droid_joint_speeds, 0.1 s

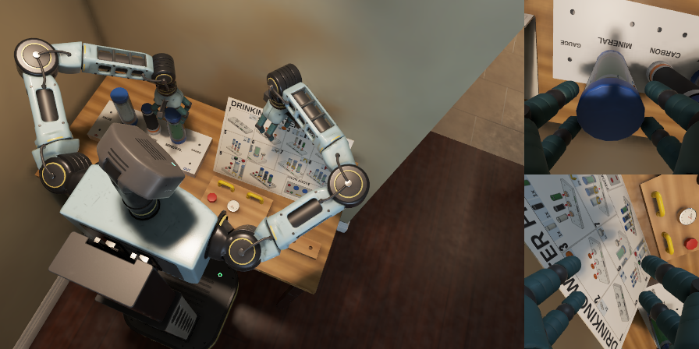R joints 117 43 -102 100 -70 93 78, 466 -168 312, 0 0 -100, -92 38 0, 51, tips 19 -34 131, 19 33 131, -19 34 131, -19 -33 131. L joints 125 41 -129 111 -69 69 159, 441 170 199, 0 0 -100, -20 98 0, 56, tips 19 36 131, 19 -36 131, -19 -36 131, -19 36 131. Torso joints 680. Base. Camera -152 -295 1322, 41 9 -91, 37 -92 8

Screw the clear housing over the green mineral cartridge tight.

[0.00, 0.00, 0.00, 0.00, 0.00, 0.00, 0.00, 0.54, 0.000, 0.000, 0.000, 0.000, 0.000, 0.000, 0.000, 0.000, 0.000, 0.000, 0.000, 0.000, 0.00, 0.00, 0.00, 0.00, 0.00, 0.00, 0.00, 0.52, 0.000, -0.029, 0.000, 0.000, 0.031, 0.000, 0.000, 0.033, 0.000, 0.000, -0.026, 0.000, 0.000, 0.000, 0.000, 0.00]
